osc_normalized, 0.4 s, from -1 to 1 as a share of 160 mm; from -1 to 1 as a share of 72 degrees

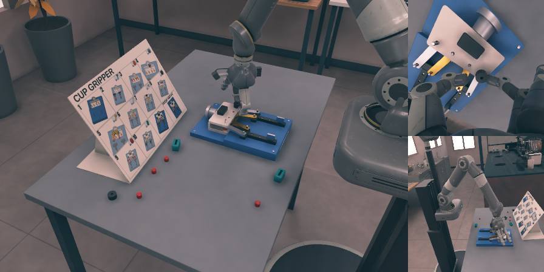R 506 -183 66, 0 -1 -100, 57 -82 1, 34, tips 0 -28 157, 30 125 157, 0 30 161, -30 122 159. Base. Camera 183 821 750, 33 -72 -61, -91 -42 0

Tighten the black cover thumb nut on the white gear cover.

[0.003, -0.163, 0.003, 0.000, 0.000, 0.000, 0.67, 0.000, 0.000, 0.000, 0.000, 0.000, 0.000, 0.000, -0.011, -0.002, 0.000, 0.000, 0.000, 0.000, 0.000, 0.000]
